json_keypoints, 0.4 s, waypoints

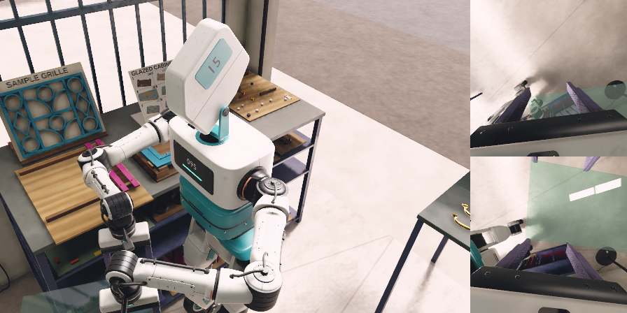R 417 66 128, 0 3 -100, 90 -43 -2, 95. L 497 236 134, -2 -2 -100, 90 -43 -1, 95. Base. Camera 690 784 1123, -53 -58 -61, -76 65 4
{"right": {"points": [417.6, 62.6, 248.0, 365.1, 90.6, 128.9, 469.0, 41.2, 127.1]}, "left": {"points": [499.7, 238.5, 254.2, 548.7, 211.5, 133.5, 445.0, 260.9, 135.0]}, "base": [0.0, 0.0, 0.000]}

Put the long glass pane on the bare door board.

{"right": {"points": [417.4, 70.6, 252.6, 369.2, 103.8, 133.0, 474.1, 56.1, 133.0]}, "left": {"points": [494.3, 227.2, 254.8, 540.0, 191.9, 135.0, 438.3, 245.0, 135.6]}, "base": [13.8, 0.0, 0.000]}
